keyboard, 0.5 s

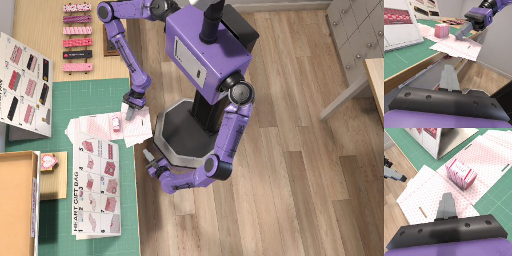R -171 1619 660, -30 70 -64, -90 0 43, 0. L -79 1649 492, -59 26 76, 79 0 61, 0. Base. Camera 1638, 8 93 35, 100 -9 0

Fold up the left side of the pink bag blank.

L> a2 f1 w3
